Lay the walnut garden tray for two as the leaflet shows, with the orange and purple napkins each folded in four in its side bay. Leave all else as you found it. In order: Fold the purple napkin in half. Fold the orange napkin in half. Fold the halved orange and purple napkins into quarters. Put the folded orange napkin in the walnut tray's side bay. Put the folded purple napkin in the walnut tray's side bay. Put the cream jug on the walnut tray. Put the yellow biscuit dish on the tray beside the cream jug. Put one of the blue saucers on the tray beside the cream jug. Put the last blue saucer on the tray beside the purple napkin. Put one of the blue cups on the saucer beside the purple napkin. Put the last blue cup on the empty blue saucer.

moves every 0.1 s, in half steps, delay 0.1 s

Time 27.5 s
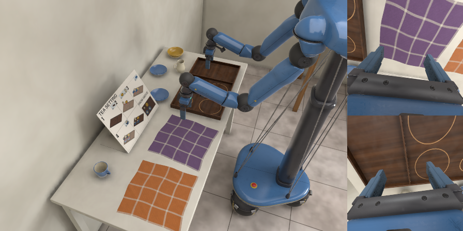C545 R556789661500600500467500406094e626745626 L512780533500600500467500405094e586744515

hold
B501503500
B505510499
B510520498
B515530498
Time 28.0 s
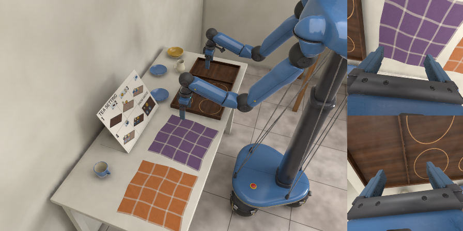C545 R553789659500600499467499406094e623745623 L509779531500600500467499406094e583744512

B519539497
B523547496
B526552496
B528555496
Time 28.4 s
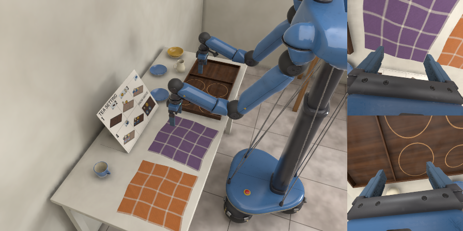C545 R540789646500600500466500406094e613745612 L495779518500600500466500406094e571744501

B528557495
B528557495
B528556495
B527553496
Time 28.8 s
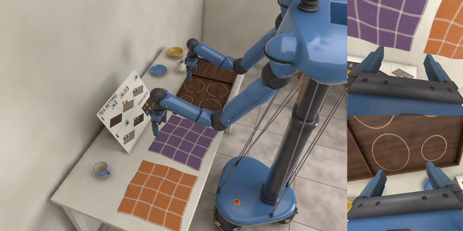C545 R519789625500600500465500406094e588745589 L471780499500600500465500406094e545744479

B524549496
B521543497
B517535497
L505496504 B513526498
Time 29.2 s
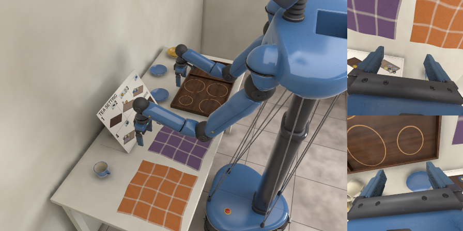C545 R505789612500600500464500407094e576745577 L456780486500600500464500407094e532744467

B508517498
hold
hold
hold
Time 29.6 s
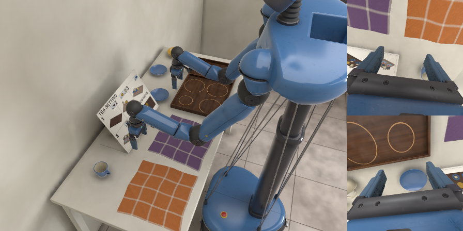C545 R501789609500600500463500407094e570745571 L452780483500600500463500407094e525744462

hold
hold
hold
R506504485500492500500 L511502512499508502494 B500500500
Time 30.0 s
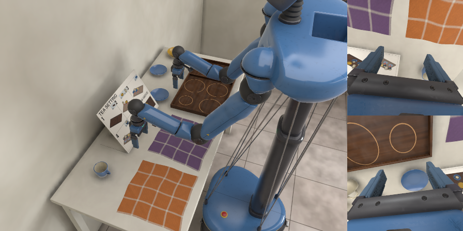C545 R502789609500600500463500407094e570745571 L452779484500600500463500407094e526744462

R521510473500484500493 L529500529498516506481
R537514459500476500500 L549496546499524510500
R545516449500470500488 L562496558498530512468
R547520439500466500500 L565498563500534513500
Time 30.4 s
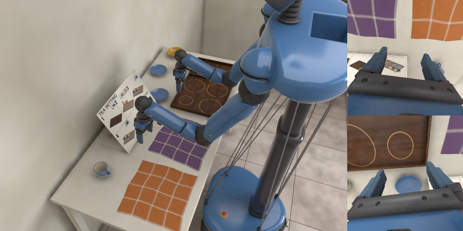C545 R507792602500600500477500403093e575748567 L460780491495600499451497413073e531747463

R546522436500466500491 L565500563500536513485
R546522436500466500500 L564500552500536513500
R546522436500464500495 L562500537501536511493
R546522436500464500500 L559500518500536508500
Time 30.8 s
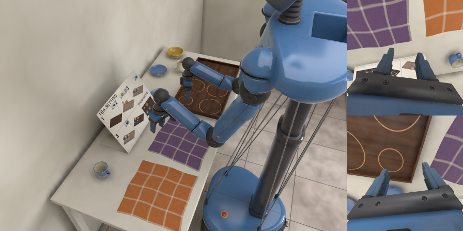C545 R517796588500600500503500400072e588754559 L474779504485599502429491430044e544752464

R548522437500464500495 L557500496498536506497
R548522437501464498500 L553500470498536506500
R546522436499466498495 L549500448497536503500
R546522436498466499500 L546500428495538503500
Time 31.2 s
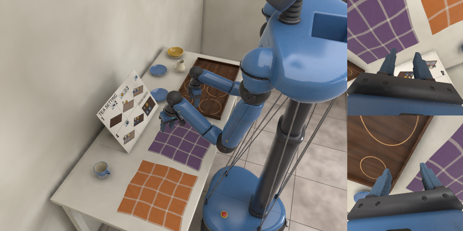C545 R528801574500600501531501405062e601757552 L486779501480598506413486452041e556755459

R546522436500464500495 L543504419493538502500
R548522437500464500500 L544512421494536500500
R547522439500466500495 L548522429494536498500
R547522439500466500500 L549534440493536496500
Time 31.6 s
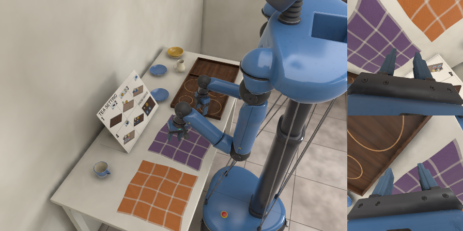C545 R538806560500600501555501417052e615757548 L496781484482598507404483479041e571757449

R545522438498464499495 L550544450493536496500
R546522436498464499500 L553554463493538494500
R546522436500464500495 L554564474494536492500
R545520440500466500500 L556572481492536491500
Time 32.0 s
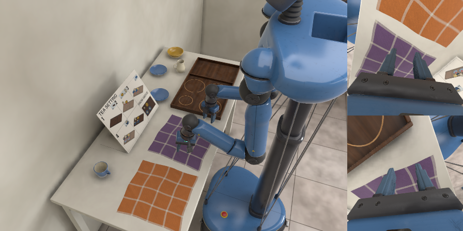C545 R548811546500600501576501435042e627756550 L508792474488599507401487508041e586756443

R541518445498470499500 L558576486491536489500
R532516455498476501500 L558576488493534489500
R522512469498482499500 L552572488492532491500
R511506484498490499500 L540556491493526494500
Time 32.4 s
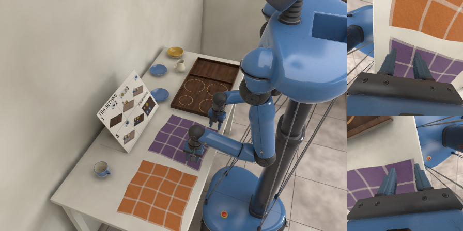C545 R557816535500600501589501454042e634754556 L522811470498600503407497538041e597753438

L529538494495518496500
L516520496
R500498500
hold
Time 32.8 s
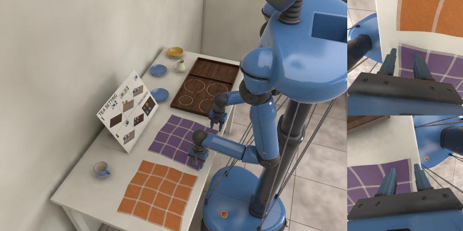C545 R557816534499600500589501455042e634754556 L526816469499600500411499545041e599752436

hold
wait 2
R500512500 L500512500
R501524502 L502522499
R501524502 L503524497
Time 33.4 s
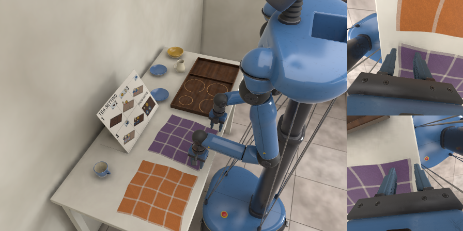C545 R557818534500600500589501455042e634754556 L526818469499600501411499545041e599752436

R501522502 L503522497
R501520502 L501520498
R500516500 L501516498500502500500
R500512500 L500512500
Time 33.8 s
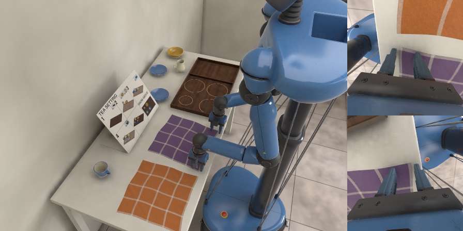C545 R558822535500600500589500455042e634754556 L526822469499600500411499545041e599752436

R500510500 L500510500
hold
hold
R499506502501500498492 L500508500499500498493
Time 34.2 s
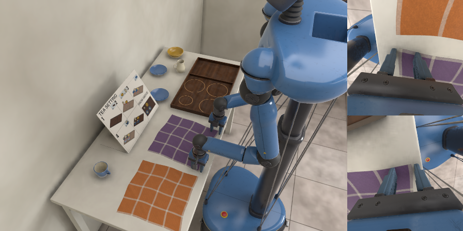C545 R558823535499600500589501455042e634754556 L526823469499600501411498546041e599752437

R498504501501500498485 L498506501499500498486
hold
R497504503500502500479 L498506501501500498480
R497504503 L498506501
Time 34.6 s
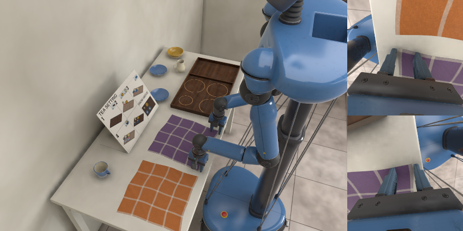C545 R557823535499600501589502455026e634754556 L526823469499600501411499546032e598752437

R499504502499500498490 L500506500499500498490
R499504502 L500506500
R499506502501500498494 L500506500501500498492
R497504503500500500494 L498506501500500500492
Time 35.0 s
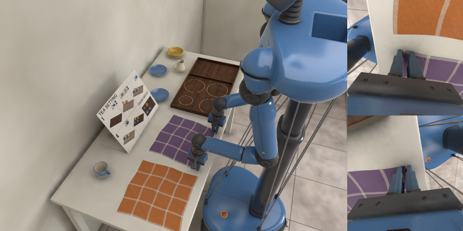C545 R557823535499600500589501454011e634754555 L525823469499600501411499546015e598752437

R495504503 L498506501
R495502503 L498504501
hold
hold
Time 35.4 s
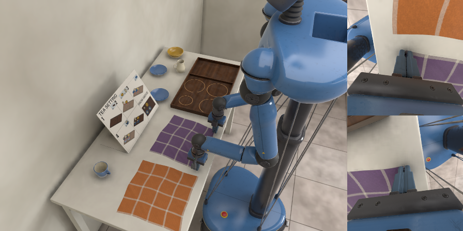C545 R556823535499600500589501454002e633754555 L525823470499600501411499546006e597752437

hold
hold
R488480507502500501500 L488482505
R475458513503500503500 L475460513501500502500
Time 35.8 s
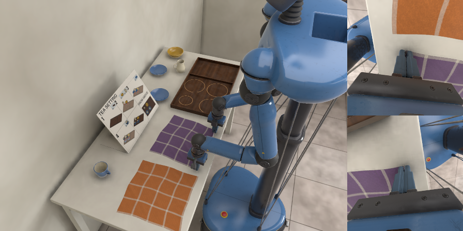C545 R556823536499600501589501454002e633754555 L525823470499600500411499546005e597752437

R459440519502500507500 L460442522504500507495
R449430524504500507500 L448430526504500507500
R439432530506500508500 L438432532504500507500
R429442535504500507500 L431440536504500507500
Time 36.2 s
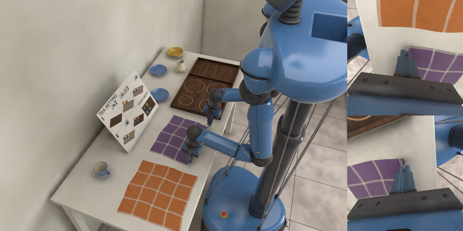C545 R546809540494600503589507455002e629755553 L515809475494600503411493545002e592754439

R422454539503500505500 L422454539505500506500
R417466542503500505500 L416466544503500505500
R414484543 L414484545
R414500543 L414500545
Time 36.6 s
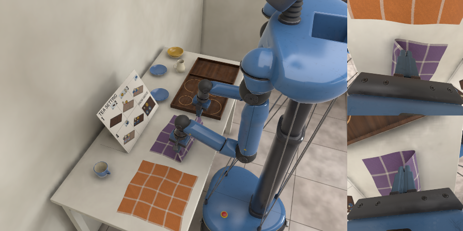C545 R529800549490599505588511455002e615757549 L497800484490599505412488545002e577757446

R417516542501500498500 L416516544499500498500
R421530541499500496500 L421530541499500496500
R423540540497500495500 L423540540497500495500
R429546535497500495500 L428546537497500495500
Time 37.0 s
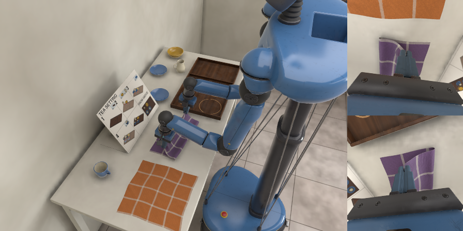C545 R508806560493600504589508455002e592755551 L477806494493600504411492546002e552755458

R441552528498500493500 L441552530497500495500
R456554520496500493500 L456554522497500495500
R473548515497500495500 L473548513497500495500
R485540508499500498523 L486540506497500495523
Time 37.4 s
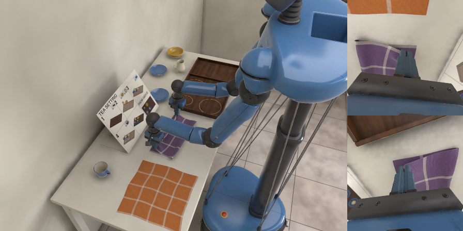C545 R498816565498600501589502455002e580752553 L467817499498600502411497546002e541751463

R493522504 L494522505
R495506503500500500531 L495506503500500500532
R490498505 L490498505
R483496508500500500540 L483496509500500500540
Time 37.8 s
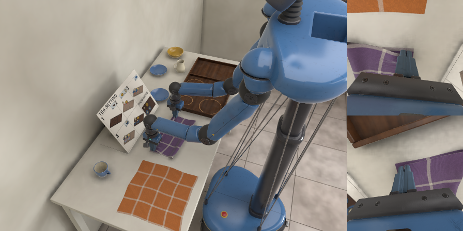C545 R496821566500600501589501455006e575750554 L465821500499600501411499546005e536749466

R481496509 L480496511
R481496509 L483498509
R488496507 L490498505
L498498501
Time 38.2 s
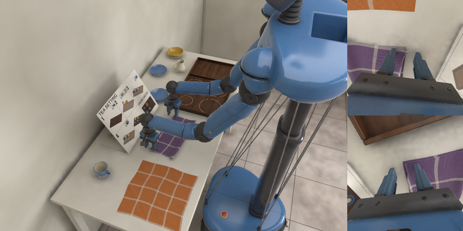C545 R492820568500600501589501455042e571748555 L461820503500600500411499546042e532746468

hold
hold
R496482501 L497478503
R493462502 L496456505
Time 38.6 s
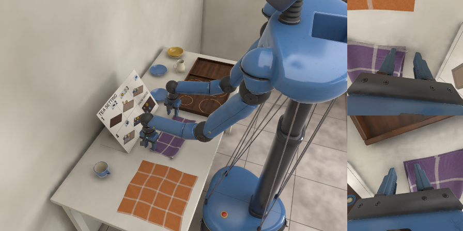C545 R492819568500600501589501455042e570748555 L461820503500600501411499546042e531746468

R509448497 L516446494500498500500
R532446484500498500500 L546450480
R558466467500496500500 L575470466500498500500
R580488455500496500500 L594492457500498500500
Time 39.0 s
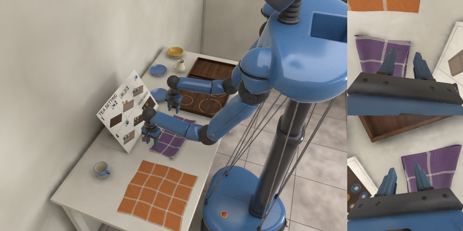C545 R495809566499600501590501456042e574749554 L466809501499600501411499545042e537749466

R590500450500494500500 L602504453500498500500
R588504451498494499500 L602508453500498500500
R585504452499494498500 L599508454499496498500
R585504454501494498497 L597508454
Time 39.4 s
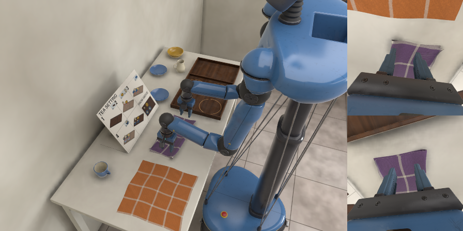C545 R515808555499600501591501459042e593755550 L488809490499600501410498543042e558756455

R585504454500496500500 L597508454500498500500
R583504452498496499500 L597506456500498500500
R581502453498494499500 L595506455
R575502460 L588506457501498498500
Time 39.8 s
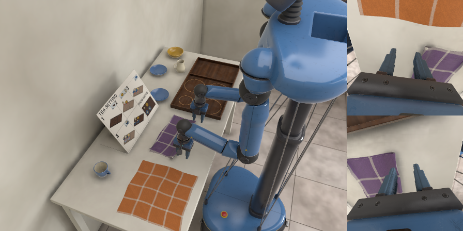C545 R535809543499600501593501464039e615757550 L512811479499600501409499541042e584756442

R557502469501496498500 L570504469500496500500
R540502478 L548504479
R520502489 L522502488
hold
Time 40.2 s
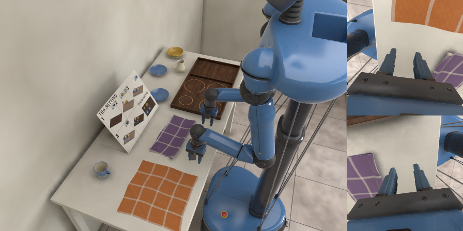C545 R545809538499600501594501465039e624756551 L524812474499600501408498540042e595753436

hold
hold
hold
L502500501 B500504500
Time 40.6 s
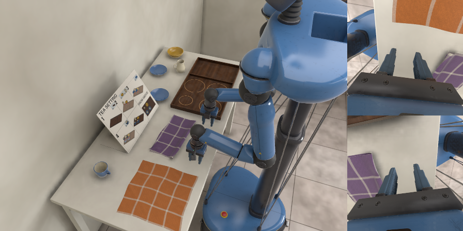C545 R545810538500600501594501465039e624756551 L523812474499600501408499540042e595753436

B499510500
B498517500
B497523500
B497530500
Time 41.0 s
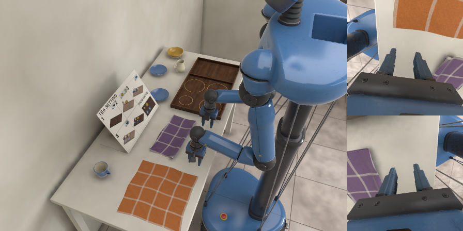C545 R543810532500600501594500465039e622756545 L522812468499600500408499540042e593753430

R499498496 B496536500
B496541500
B495544500
B495547500
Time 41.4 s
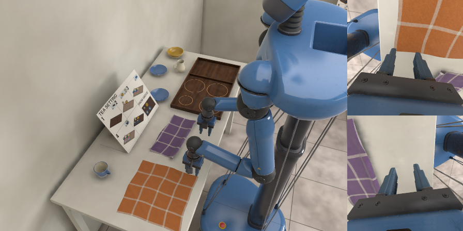C545 R538810515500600501594501465039e617756528 L517812450499600500408499540042e588753413

B494550500
B495551499
B495552499
B494552500
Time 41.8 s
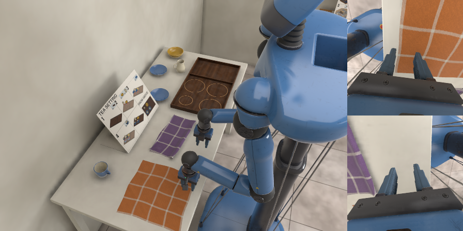C545 R532809493500600501594501465039e611756506 L511812428499600501408499540042e582753391

B494551500
B495548500
B495545500
B495542500
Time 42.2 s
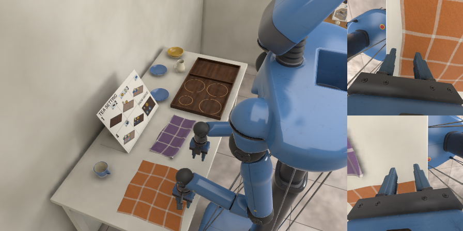C545 R527809474500600501594501465039e607756490 L506812409499600501408499540042e578753374

B496537500
B497532500
B497526500
B498520500
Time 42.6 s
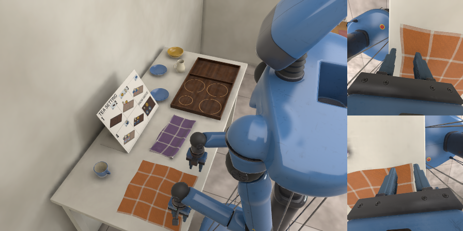C545 R522809457500600501594501465039e601756471 L501812393499600501408499540042e572753355

B499512500
B499506500
hold
hold
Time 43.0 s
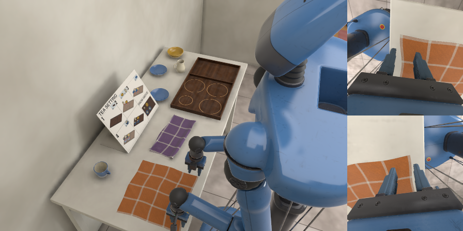C545 R522810454500600501594501465039e600756467 L500812389499600501408499540042e571753352

hold
hold
hold
R501516498 L498514491500498500500
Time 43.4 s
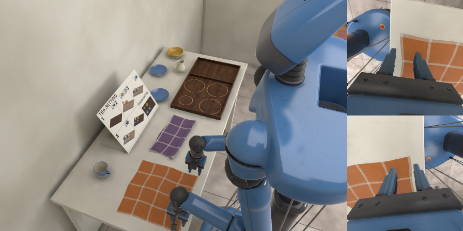C545 R522810454500600501594501465039e600756467 L500812390499600500408499540042e571753352

R502532501 L496528486500494500500
R501536502 L496532484500494500500
R501534502500498500500 L496528484500494500500
R502530501 L496526484500494500500
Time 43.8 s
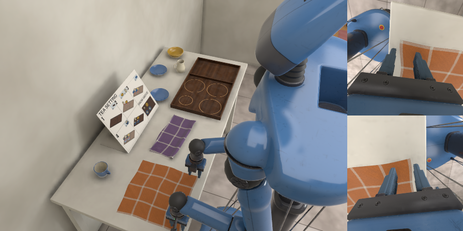C545 R522817454500600501594500466039e601756467 L499818386499600500407499536042e573753353

R502528499 L497524489500496500500
R502524499499500502500 L498520493
R500520500 L499516498500498500500
R500514500 L500512500
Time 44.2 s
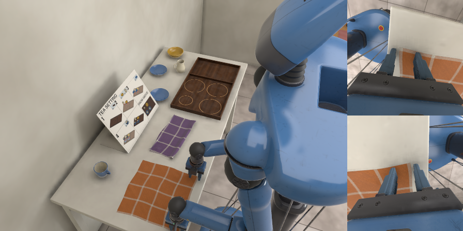C545 R522822454499600501594501466039e601756467 L499822385499600501406499534042e573753354

R500510500 L500508500
hold
R500504500500500500494 L500506500498500499492
R498504501
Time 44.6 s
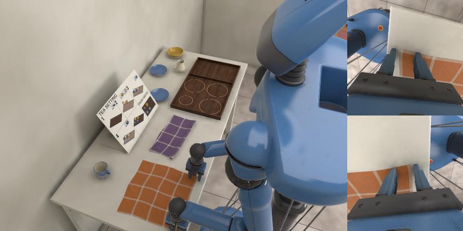C545 R522823454499600501594502466039e601756467 L499823385499600501406499534042e573753355

R498504501499500498488 L500506500501500498485
R498504501 L498506501
R498504501501500498487 L498506501499500498487
R499504502
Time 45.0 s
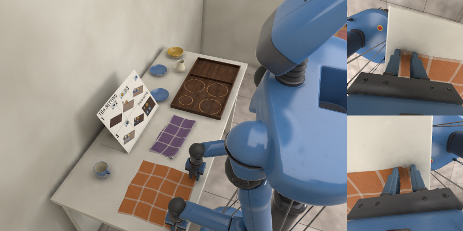C545 R521823455499600500594501466022e601756467 L498823385499600501406498534021e572753355

R499504502500500500490 L500506500501500498490
R498504501500500500490 L500506500501500498490
R499504502499500498494 L500506500499500498494
R498504501499500498495 L498506501498502499494
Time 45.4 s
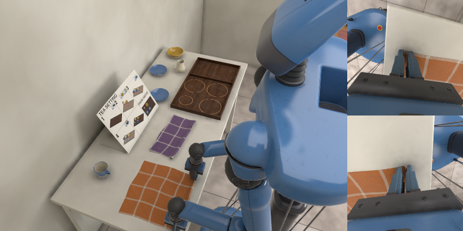C545 R521823455499600500594501466003e600756467 L498823385499600500406499533011e571753355

R495504503 L496504501500500500495
R495502503 L496502501501500498500
R496500501
L498502501500500500495
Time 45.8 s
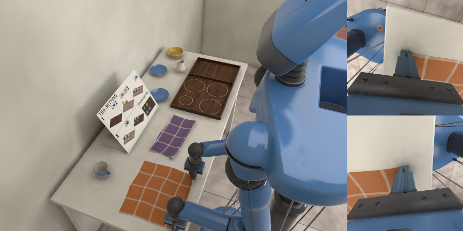C545 R521823455499600500594501466003e599756467 L497823385499600500406499534003e571754355

R498500499500500500495
hold
hold
hold
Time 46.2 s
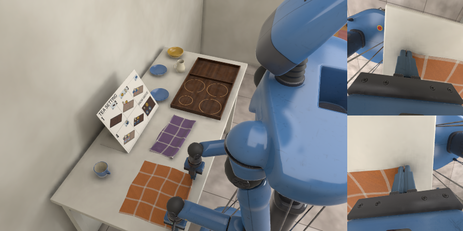C545 R520823455499600500594501466003e599756467 L497823385499600501406499534002e571754355

hold
hold
hold
R488480505501500502500 L489482503499500502500
R474458509503500505500 L474460509501500504500
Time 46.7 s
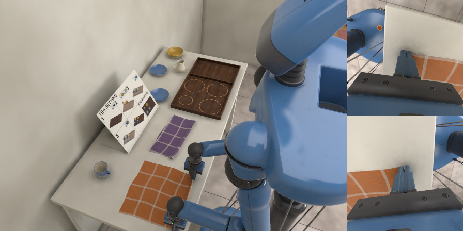C545 R520823455499600500594501466002e599756467 L497823385499600500406499534002e571754355

R460440515502500507500 L460440515502500507500
R446430519504500507500 L446430519504500507500
R434432524504500507500 L432432524504500507500
R426442526502500507500 L425440528502500507500
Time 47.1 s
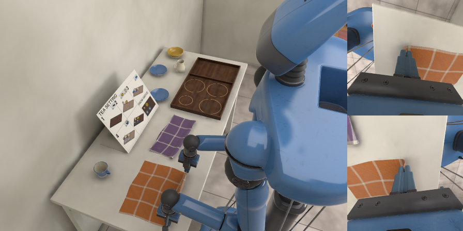C545 R508807459493600503594508466002e591757465 L485808390493600503406492534002e563756359

R418454530502500507500 L416452531502500507500
R413468533503500505500 L411466532
R409484533 L409484531501500502500
R409498533 L409500533
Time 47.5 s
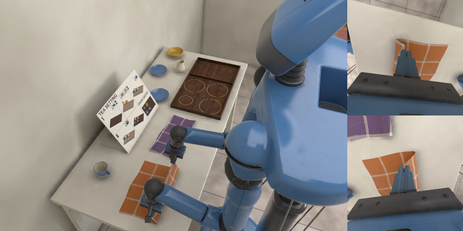C545 R492800465489599504593511466002e579757465 L468800396490599504406489534002e549757364

R411514532501500498500 L411516532498500499500
R416530529499500496500 L416530531499500498500
R419540528497500495500 L420540530499500496500
R423546527497500495500 L423546527498500493500
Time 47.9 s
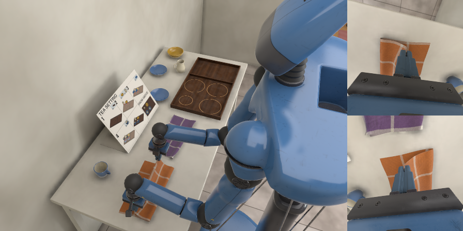C545 R470806473493600503594507466002e554751467 L446806404492600503406492534002e525754373

R437552523497500495500 L437552523498500493500
R453556517498500493500 L453554517498500493500
R472550510498500493500 L472550510497500495500
R484540506499500496523 L484540506499500498523
